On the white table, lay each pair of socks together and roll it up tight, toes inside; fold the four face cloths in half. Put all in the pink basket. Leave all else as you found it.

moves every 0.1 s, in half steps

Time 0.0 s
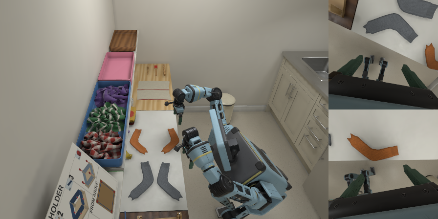C538 R526790595499600500474500597110e595755625 L538783491500600500474500597110e576765435

hold
R496494498499502506500
R489488494499504515500
R487482491498506521500
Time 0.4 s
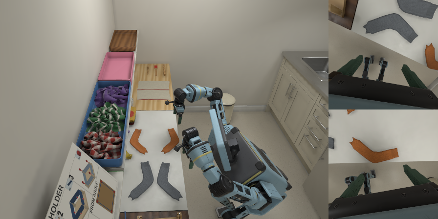C538 R525789594492600499476499597110e596755625 L538783491500600500474500597110e576765435

R485480490497506523500
R484480491497506523500
R484480491497506523500
R486480492497506523500
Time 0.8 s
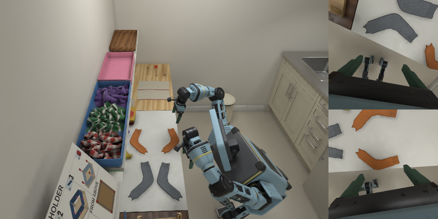C538 R522784592475597497481498598110e600756626 L538783491500600500474500597110e576765435

R486480492497506523500
R486480492497508523500e506514514
R486480492498508521500e502518517
R484480491498506521500
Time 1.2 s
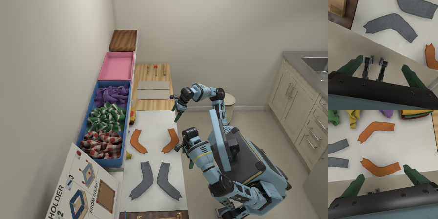C538 R518780590459591497487497599110e601758629 L538783491500600500474500597110e576765435

R484478491497506523500
R486478492497506523500
R488478493498506524500
R486480492498506524500
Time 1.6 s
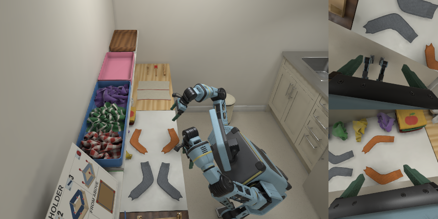C538 R515775589443582498492497600110e604759630 L538783491500600500474500597110e576765435

R486478492497506523500
R486478492497506523500
R486478492497506523500
R486478492498506521500
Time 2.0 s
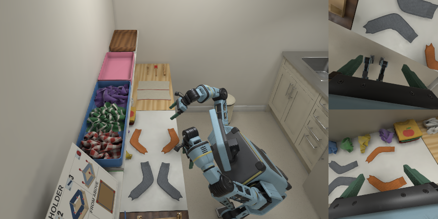C538 R512770587430571499497499600110e607759631 L538783491500600500474500597110e576765435

R486476492498506521500
R490482493498504517500
hold
hold
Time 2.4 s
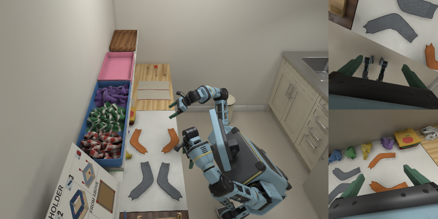C538 R511767586424565500500500600110e609759630 L538783491500600500474500597110e576765435

R501498507500502500500
R506482531501516503500
R513464557503530504500e519490490
R518454569504538505500e509496496
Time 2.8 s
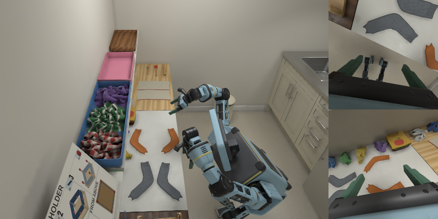C538 R513762594423563512515499599110e611758629 L538783491500600500474500597110e576765435

R516456572504538505500e497500501
R516456572503538504500e496496498
R517456570503538504500e496494495
R518456569504538505500e501488489
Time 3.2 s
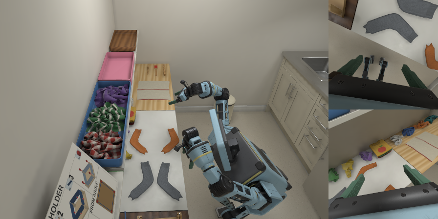C538 R516753610428560534542498591110e610758629 L538783491500600500474500597110e576765435

R517456570504538505500e498488490
R519454571504538505500e492490489
R520456569503538506500
R520456568503538506500
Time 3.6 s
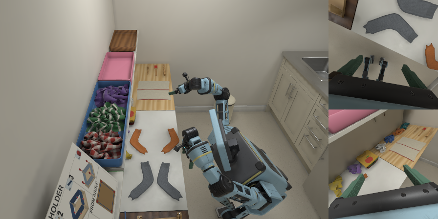C538 R520743625439557555566498575110e610755626 L538783491500600500474500597110e576765435

R520454568504538505500
R520454568503536504500
R520456568503538504500e484482480
R520456568504538505500e475486484
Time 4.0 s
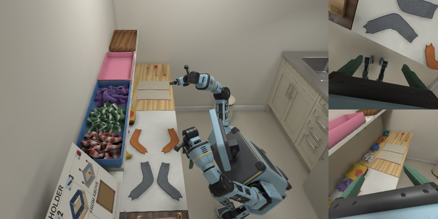C538 R525733640455554571584499554110e608750621 L538783491500600500474500597110e576765435

R518458564504534505500e475486482
R511474538503522504500
R505492512
hold
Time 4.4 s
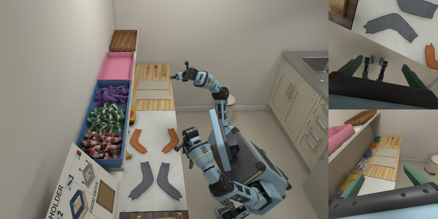C538 R527729647464553577591500542110e605748618 L538783491500600500474500597110e576765435

hold
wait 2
R500496500 L500498500
R502488501e500492504 L502488501e506486501
R504478502e500480509 L504476502e510472503
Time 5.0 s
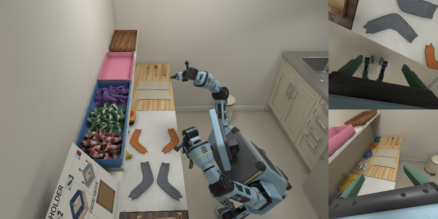C538 R527728647464553577591500542110e605747619 L538782491500600500474500597110e576764435

R505466503e502468510 L504464502e512462504
R504456500e501460507 L502458501499500502500e511458506
R503450499e501452503 L501448498e513452509
R502446501499500502500e500450500 L502444501e512452511
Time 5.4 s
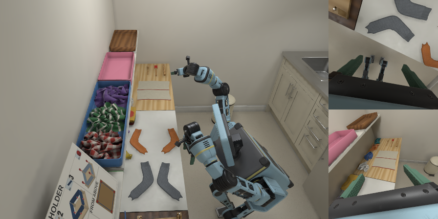C538 R528718648464553577591500542110e605739620 L538772491499600500474500597110e579754436

R500452500e502452501 L500452500e510456510
R498458499e503456504 L500458500e511458506
R498460499e503458504 L498460499e509458505
R500458500e503456504 L500458500e509458505
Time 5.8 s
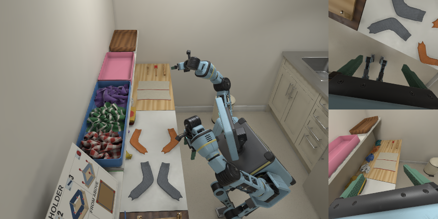C538 R528708648464553577591501542110e605728620 L539762491499600500474500597110e581745438

R500458500e503456504 L500458500e509458505
R500458500e502456501 L500458500e511456506
R498462499e502458501 L498462499e509460505
R498462499e502458501 L498462499e508460506
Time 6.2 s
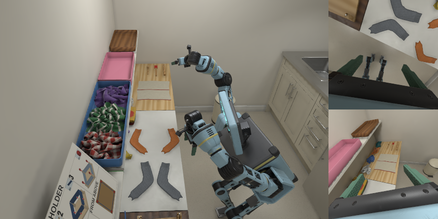C538 R528699648464553577591501542110e605719620 L539753491499600500474500597110e583735440

R498460499e500460500 L498460499e508460506
R498460499e500460500 L499460502e508460506
R497460501e498460499 L499460502e508460506
R497458501e498460499 L498460499e508460506
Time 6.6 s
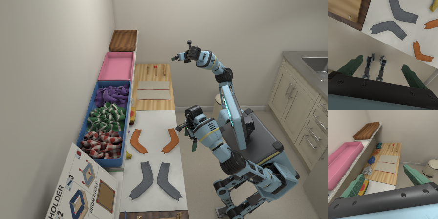C538 R528690648464553577591501542110e605710620 L538744491499600500474500597110e585727442

R498460499e498460499 L498462499e506460506
R498462499e500460500 L498462499e506460506
R498462499501500498500e499462502 L498462499e506460506
R498468499e499464506 L498468499e506462501
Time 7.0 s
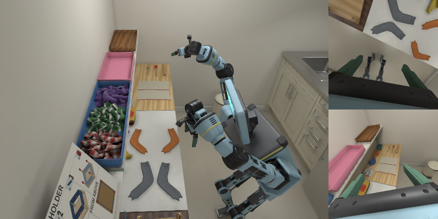C538 R528682648464553577591501542110e605701620 L538736491499600500474500597110e586718443

R496478498e499474506 L498478499e503470499
R496490500 L498490499501500498500e502486501
hold
hold
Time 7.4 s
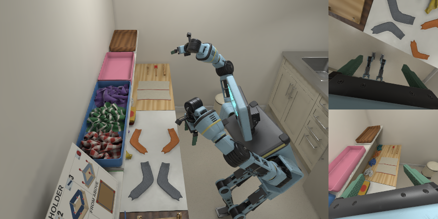C538 R527679647464553577591500542110e604698621 L538734491500600500474500597110e587714443

hold
hold
hold
L496500495499498502500
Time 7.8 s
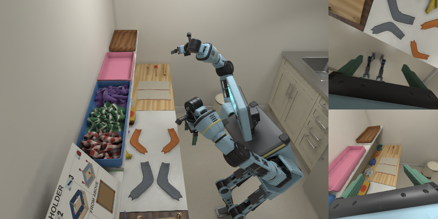C538 R527679647464553577591500542110e604698621 L538733491500600500474500597110e587714443

L481502476498490504500
L456504438496474507500
L432506393494458511500
L416512344490444515500
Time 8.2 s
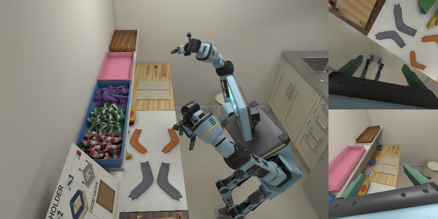C538 R527679648464553577591500542110e604698621 L529734478495600497457501590110e586715439

L414516297484430517500
L425522246479416518500
L454524210472408519500
L494528177465404515500
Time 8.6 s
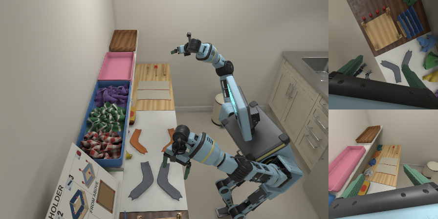C538 R527679648464553577591500542110e604698621 L514739426491597477413504549110e587720424

L543526167459402510500e519528417
L591524170454402505500e524530417
L631516200453408500500e527532424
L660510236452416492500
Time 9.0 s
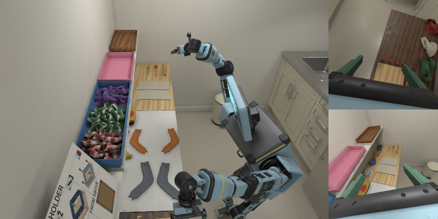C538 R527679647464553577591500542110e604698621 L533744357516585450403505478110e591727408

L670498285454426489500
L664490334459438487500
L641488381466450487500
L606488421474464489500
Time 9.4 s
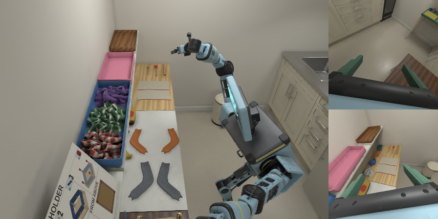C538 R527679647464553577591500542110e604698621 L568744320550566444425501434110e597733396

L564490457484480491500
L527494483491492495500
R500500500 L506498497496498498500
hold
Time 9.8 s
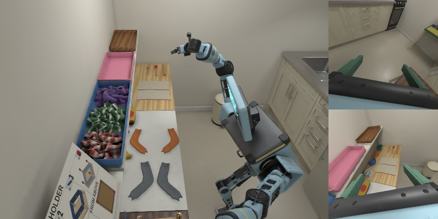C538 R527679647464553577591500542110e604698621 L576743314557560444431498427110e601734392

hold
hold
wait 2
L496502498503502499500
L492508498505506498500
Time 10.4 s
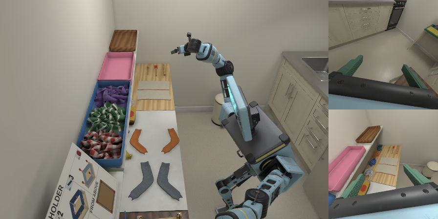C538 R527679647464553577591500542110e604698621 L576743314557560444431499428110e599735393

L488516498508510498500e505504496
L484524496511516497500e515500481
L481530497516520495500e515502485
L476538498519524494500
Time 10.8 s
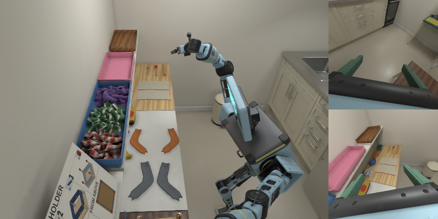C538 R527679647464553577591500542110e604698621 L573748314553563443423507436110e601736392

L469544499522530493500
L467552503525536491500
L464556508527540492500
L461558513529542493500
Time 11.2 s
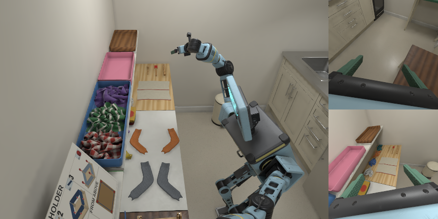C538 R527679647464553577591500542110e604698621 L565758314542571443410521461110e605738387

L459562521532548492500
L459562530533552493500e529508475
L461562538533554493500e536506476
L461560547532558495500
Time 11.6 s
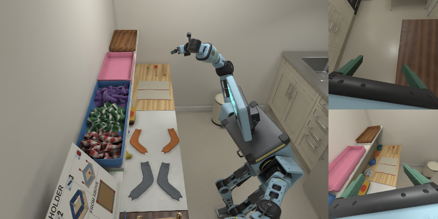C538 R527679647464553577591500542110e604698621 L556771320525582448405531504110e611740382

L464556555534560496500
L467552566533564497500
L473546576532566499500
L480540584530568500500
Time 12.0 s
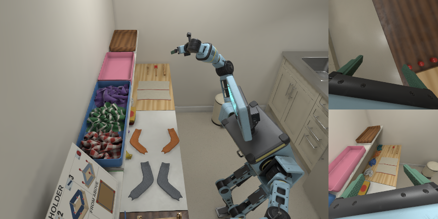C538 R527679647464553577591500542110e604698621 L549783334505592462420526554110e620744376

L486534590528568503500e547516475
L492524596527568505500e548514478
L499516599526568507500e549512481
L508510604522568510500
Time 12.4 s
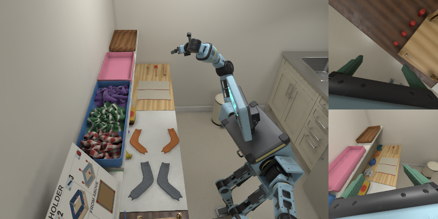C538 R527679647464553577591500542110e604698621 L546788354487598483458510590110e630747371

L516504606519568510500
L523500605517566511500
L529496602516562513500
L537492597516560513500
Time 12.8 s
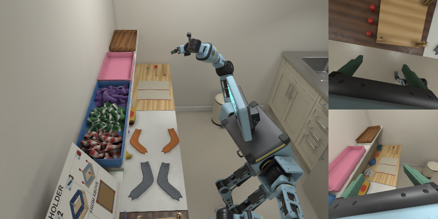C538 R527679647464553577591500542110e604698621 L551788377475597504506498600110e640751368

L542490595513558514500
L545488590510554515500
L548488585509550514500
L549490578507546513500
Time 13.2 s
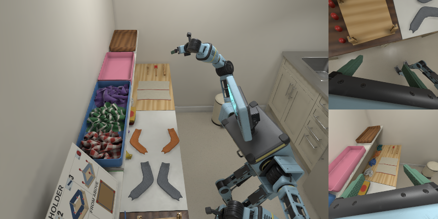C538 R527679647464553577591500542110e604698621 L560786397470593522546494589110e650754366

L550492572507542513500
L547492564505538512500
L543492555504534509500
L540494549504528509500
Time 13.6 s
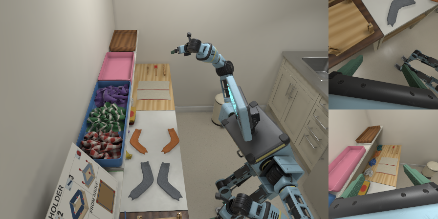C538 R527679647464553577591500542110e604698621 L570784411470589534570497571110e656756366

L535496541504524509500
L529498534503520506500
L523498526503514504500
L516498517501510503500
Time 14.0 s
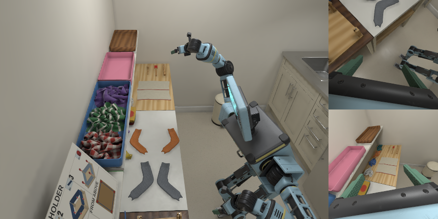C538 R527679647464553577591500542110e604698621 L577784419471587540580499560110e660758366

L509500509501506503500
L504500502
hold
hold
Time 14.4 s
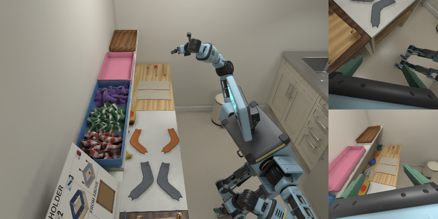C538 R527679647464553577591500542110e604698621 L578784420471586541582500558110e661758366

hold
R499500502
R502498505502498501500
R502494513503496504500
R502492517503496506500
